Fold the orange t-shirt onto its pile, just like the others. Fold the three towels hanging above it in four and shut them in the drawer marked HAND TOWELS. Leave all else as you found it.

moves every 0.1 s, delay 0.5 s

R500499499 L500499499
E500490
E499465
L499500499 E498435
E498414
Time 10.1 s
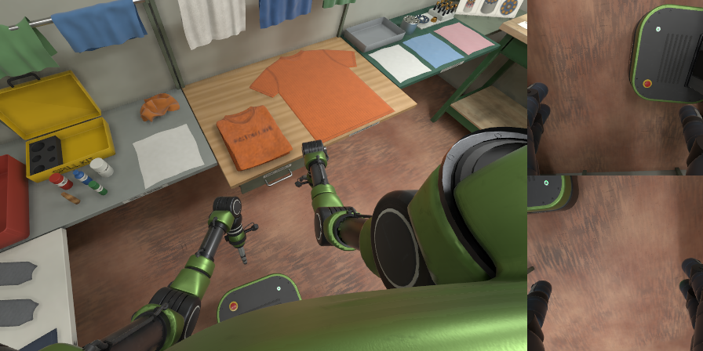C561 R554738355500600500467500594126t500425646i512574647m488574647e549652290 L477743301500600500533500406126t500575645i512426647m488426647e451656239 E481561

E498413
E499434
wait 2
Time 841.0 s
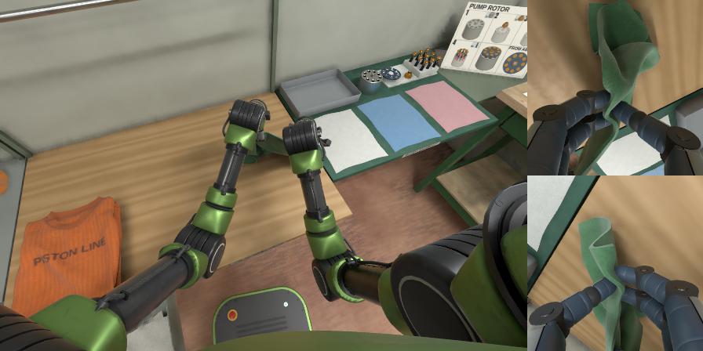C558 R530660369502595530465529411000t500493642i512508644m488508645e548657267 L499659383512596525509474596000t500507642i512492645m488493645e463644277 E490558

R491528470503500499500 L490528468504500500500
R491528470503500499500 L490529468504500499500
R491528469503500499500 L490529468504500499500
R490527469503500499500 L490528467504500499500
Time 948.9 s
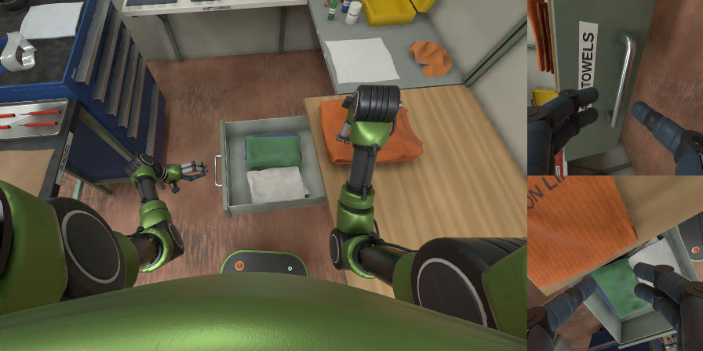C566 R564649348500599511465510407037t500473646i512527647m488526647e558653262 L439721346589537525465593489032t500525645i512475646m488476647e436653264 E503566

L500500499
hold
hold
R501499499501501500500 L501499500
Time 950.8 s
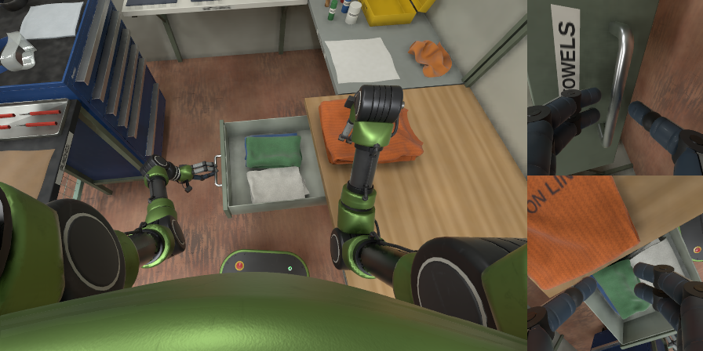C566 R566649348500599511464510407037t500473646i512527647m488526647e558653262 L449728350590534527467594490027t500522645i512478647m488478646e437653266 E503566

L500499499
Lt500498500i500501500m500501500
Lt500492498i500506499m500506499
Lt500498500i500502500m500501500
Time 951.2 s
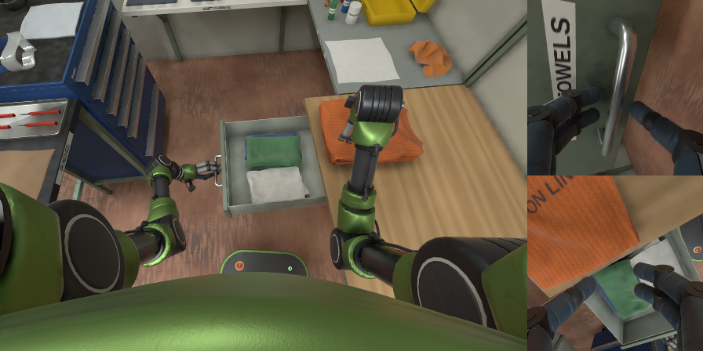C566 R566649348500599511464510407037t500473646i512527647m488526647e558653262 L451729351590534527467594490028t500523645i512478647m488478646e437653267 E503566

Lt500492497i500507498m500507498
Lt500501501i500501500m500501500
Lt500497499i500503499m500503499
Lt500501502i500501501m500500501
Lt500498501i500503501m500503501
Lt500501501i500499501m500499501
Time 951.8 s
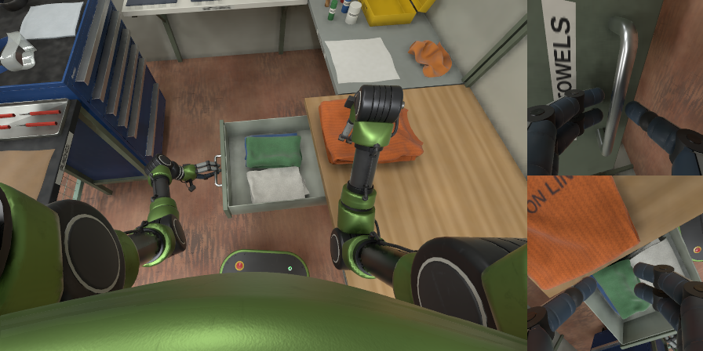C566 R566649348500599511464510407037t500473646i512527647m488526647e558653262 L451729351590534527467594490021t500519645i512481646m488481646e437653267 E503566

Lt500493497i500506498m500505498
Lt500499500i500501500m500502500
Lt500496499i500504499m500503499
Lt500493498i500506499m500506499
Lt500491496i500508497m500507497
Lt500490496i500508497m500509497
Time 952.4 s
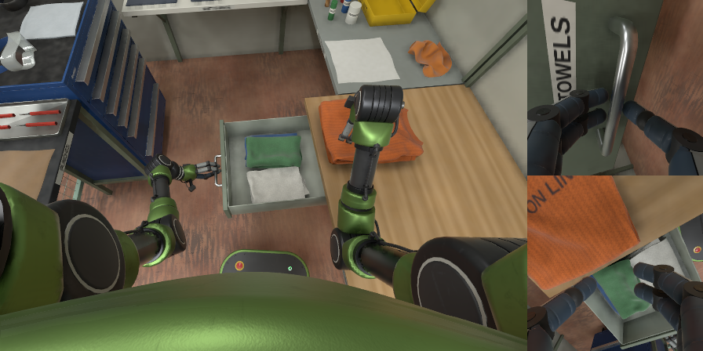C566 R566649348500599511464510407037t500473646i512527647m488526647e558653262 L451729351590534527467594490014t500516645i512485647m488484646e437653267 E503566

Lt500487493i500509496m500512495
Lt500487494
Lt500487494i500508497m500512495
hold
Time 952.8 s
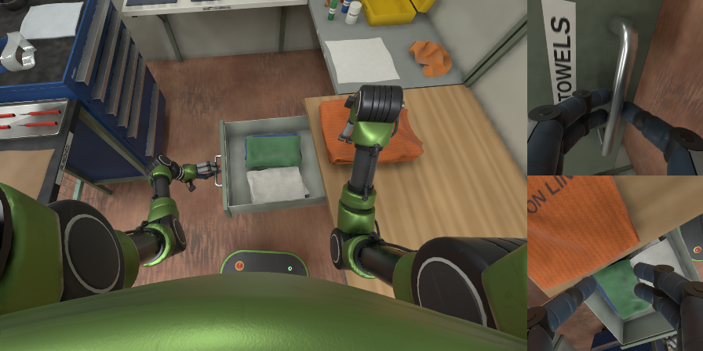C566 R566649348500599511464510407037t500473646i512527647m488526647e558653262 L451729351590534527467594490006t500512644i512489646m488487646e437653267 E503566

Lm500512495
hold
Lt500488495m500511496
hold
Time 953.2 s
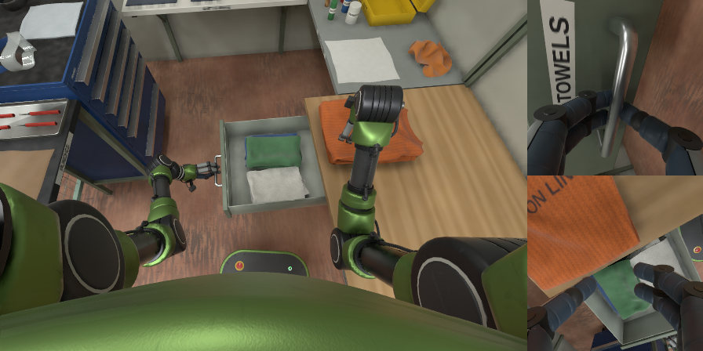C566 R566649348500599511464510407037t500473646i512527647m488526647e558653261 L452729351590534527467594490001t500509643i512493644m488489645e437653267 E503566

hold
Lt500487494i500506498m500511495
hold
Li500508497
L499497499
L500497499
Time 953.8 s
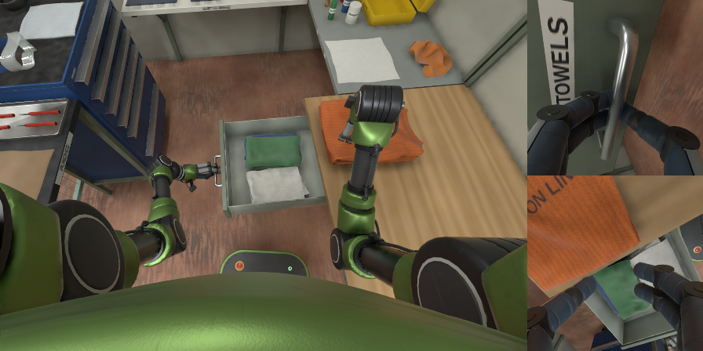C566 R566649348500599511464510407037t500473646i512527647m488526647e558653261 L452729351590534527467594490000t500507643i512496644m488492645e437653267 E503566

L501497500t500487493m500511495
L503498500
L504498500m500510496
L506497500t500487494i500506497
L508497500
L511498500
L513498501t500488494i500507497m500506497
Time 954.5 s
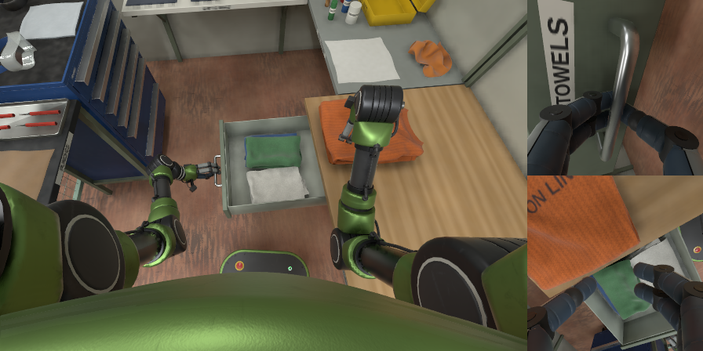C566 R566649348500599511464510407037t500473646i512527647m488526647e558653261 L452729351590534527467594490000t500506643i512498643m488494644e438653267 E503566

L514499501m500507497
L499499499
hold
Lt500488494
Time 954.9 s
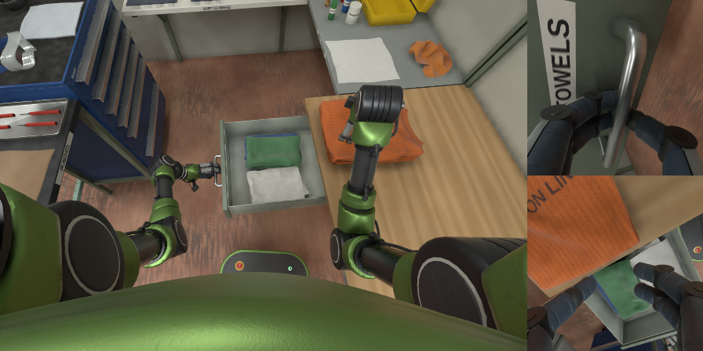C566 R566649348500599511464510407037t500473646i512527647m488526647e558653261 L455729351590534527468594490000t500504642i512498643m488498643e439653266 E503566

hold
hold
hold
hold
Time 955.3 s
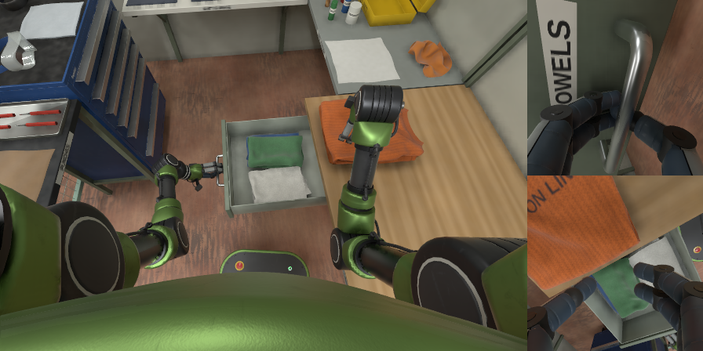C566 R566649348500599511464510407037t500473646i512527647m488526647e558653261 L457729351590534527468594490000t500504642i512498644m488498643e440653266 E503566

L500499499
L501499499t500489494
L503499500i500506497m500506497
L505498500t500495497i500502499m500502499
L507498500t500501500i500497501m500497501
L508499500t500505502i500494502m500494502
L510499500t500499500i500497501m500498501
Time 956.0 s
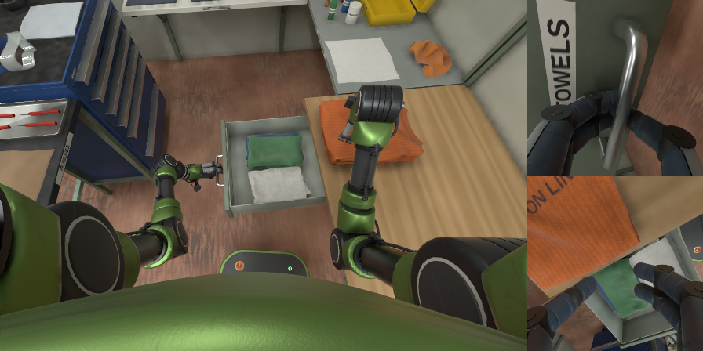C566 R566649348500599511464510407037t500473646i512527647m488526647e558653261 L456729351590534527468594490000t500504642i512498644m488498643e439653266 E503566

L513500500t500492496i500502499m500505498
L515500500t500486492i500507497m500511495
L517500500t500487493
L518499501
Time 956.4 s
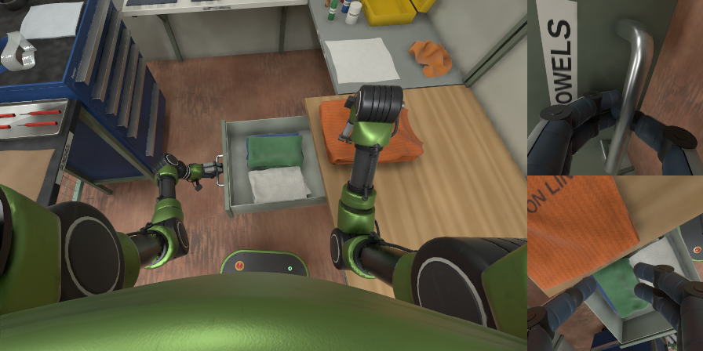C566 R566649348500599511464510407037t500473646i512527647m488526647e558653261 L458729352590534527468594490000t500505642i512498643m488497644e440653266 E503566

L520499501t500488495
L521499501
L523499501
L524499501t500488494
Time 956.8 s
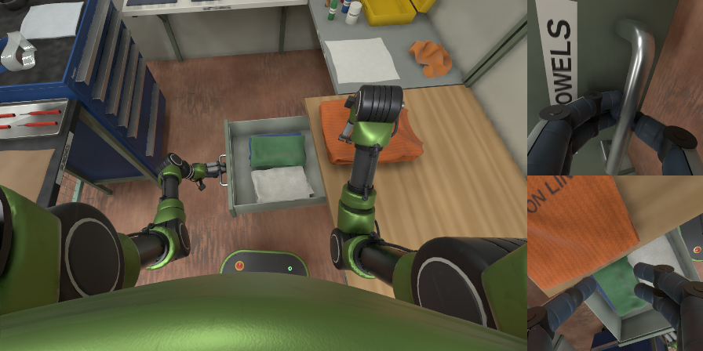C566 R566649348500599511464510407037t500473646i512527647m488526647e558653262 L462729352590534527467594490000t500504642i512499642m488497644e441653265 E503566

L526499501
L526499501
L527499501
L527499501
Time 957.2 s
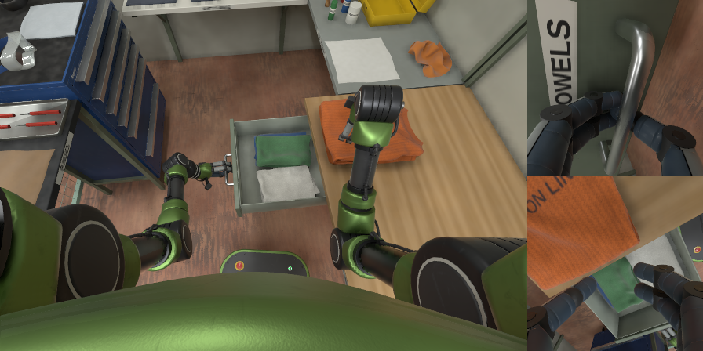C566 R566649348500599511464510407037t500473646i512527647m488526647e558653261 L468729353590534527468594490000t500504642i512499642m488497643e442654265 E503566

L528499501
L528499501
L528499501
L527499502
